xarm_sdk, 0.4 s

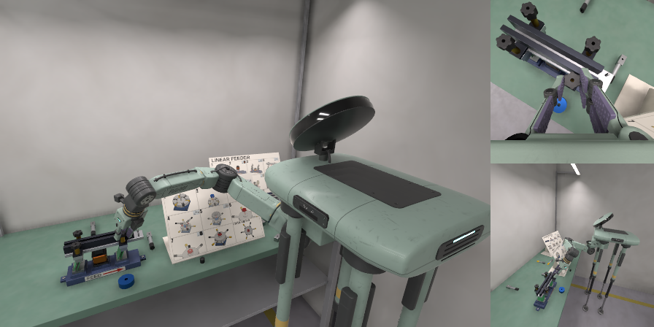R 481 586 1023, 49 27 -83, 50 -87 0, 26. Base. Camera -422 581 1580, 83 -44 -33, -46 -89 3
arm.set_servo_cartesian([481.0, 585.7, 1022.5, 179.7, -34.1, 29.9])
arm.set_gripper_position(185)
base.move(0.0, 0.0, 0.0)

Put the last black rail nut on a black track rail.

arm.set_servo_cartesian([481.7, 585.0, 1020.5, 179.7, -33.9, 30.0])
arm.set_gripper_position(278)
